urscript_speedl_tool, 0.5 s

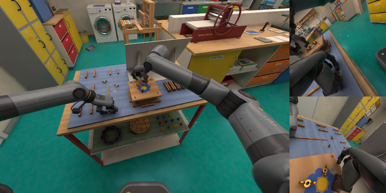R -28 430 535, 0 100 1, -78 -1 62, 17, tips 18 23 108, 26 70 109, 6 44 75, -13 40 67. L -197 512 353, 0 100 0, -96 0 -27, 5, tips 17 -30 107, 25 -59 109, 6 -44 63, -13 -42 57. Base. Head 0 47. Camera 522, 0 73 68, 100 0 0

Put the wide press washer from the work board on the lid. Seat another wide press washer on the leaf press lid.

speedl(in_tool([0.006, -0.001, 0.040, 0.01, 0.01, 0.00]), a=5) # right
rq_move(209) # right
set_thumb([0.000, 0.000, 0.000]) # right
set_index([0.000, 0.000, 0.000]) # right
set_middle([0.000, 0.000, 0.000]) # right
set_ring([0.000, 0.000, 0.000]) # right
speedl(in_tool([0.000, 0.000, 0.000, 0.00, 0.00, 0.00]), a=5) # left
rq_move(255) # left
set_thumb([0.000, 0.000, 0.000]) # left
set_index([0.000, 0.000, 0.000]) # left
set_middle([0.000, 0.000, 0.000]) # left
set_ring([0.000, 0.000, 0.000]) # left
set_base([0.000, 0.000, 0.000])
set_head([0.00, 0.00])
